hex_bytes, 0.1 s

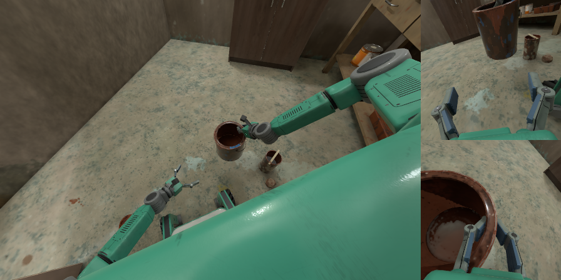R 169 631 488, -32 68 66, 82 -16 56, 8. L -114 739 260, 61 30 73, 77 0 -64, 116. Base. Head -22 57. Camera 1005, 0 84 54, 100 0 0

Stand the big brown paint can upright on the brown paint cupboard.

7FE8047FE800800800FE1800800800800800800000800800800800800
